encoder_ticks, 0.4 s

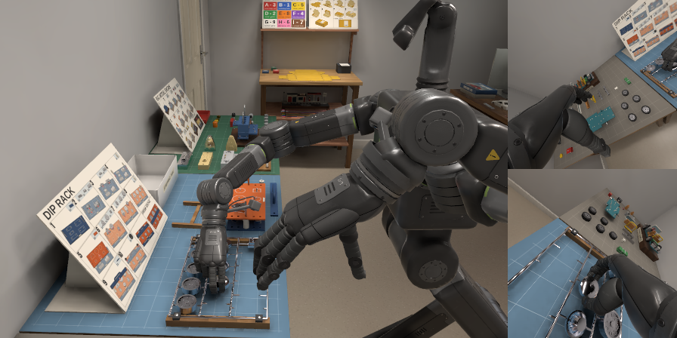R joints 73 9 -89 69 96 -50 -39, 475 102 29, 0 0 -100, -1 100 0, 37, tips 14 19 124, 24 72 125, 6 71 125, -10 42 56, -22 41 51. L joints 64 113 -34 116 106 -75 12, 306 473 370, 0 0 -100, -100 0 0, 96, tips 15 12 123, 21 -106 124, 4 -106 125, -13 -107 122, -28 -104 102. Torso joints 300. Base. Camera 365 869 687, 3 -91 -42, -100 -3 0
2882,2154,1033,2836,3143,1475,1603,37,14,19,124,24,72,125,6,71,125,-10,42,56,-22,41,51,2776,3336,1660,3367,3256,1199,2187,96,15,12,123,21,-106,124,4,-106,125,-13,-107,122,-28,-104,102,300,0,0,2048

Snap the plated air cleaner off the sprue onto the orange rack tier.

2895,2161,1037,2855,3142,1466,1622,23,19,55,112,22,53,120,6,55,119,-10,43,56,-21,42,51,2777,3338,1660,3368,3257,1199,2187,96,15,12,123,21,-106,124,4,-106,125,-13,-107,122,-28,-104,102,300,0,0,2048
